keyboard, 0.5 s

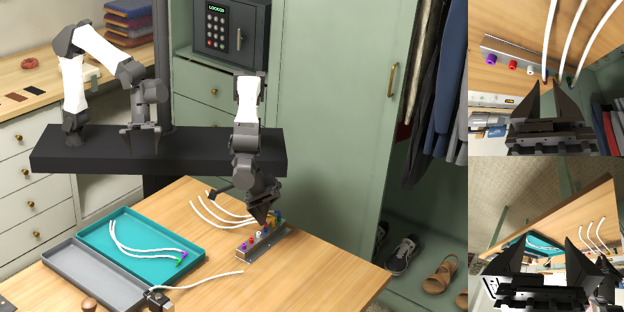R -261 933 1611, 7 86 -51, 100 -3 8, 75. L 100 990 1347, 52 85 -11, 12 5 99, 26. Camera 1056, 1 50 86, 100 -2 0

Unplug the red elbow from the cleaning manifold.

L> d6 f7 s2 i2
